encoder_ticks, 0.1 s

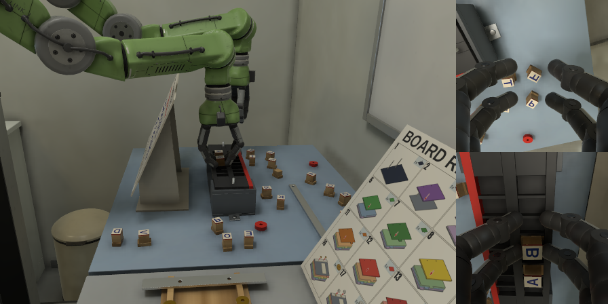R joints -23 -6 46 52 143 109 -13, 487 -34 91, 5 -1 -100, -100 0 -5, 15, tips 18 -15 146, 18 15 146, -18 16 146, -18 -16 146. L joints 0 11 28 61 43 -125 -66, 556 201 133, 0 0 -100, 33 94 0, 27, tips 18 22 147, 18 -22 146, -18 -22 147, -18 22 147. Torso joints 832. Base. Camera 405 -883 434, 11 93 -36, 99 -11 2
1789,1982,2571,2643,3679,3293,1905,15,18,-15,146,18,15,146,-18,16,146,-18,-16,146,2051,2172,2370,2744,2541,630,1296,27,18,22,147,18,-22,146,-18,-22,147,-18,22,147,832,0,0,2048

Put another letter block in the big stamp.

1789,1982,2571,2643,3679,3293,1905,27,18,-21,146,18,22,146,-18,17,145,-18,-17,144,2051,2172,2370,2744,2541,630,1296,27,18,21,147,18,-22,146,-18,-22,147,-18,21,146,832,0,0,2048
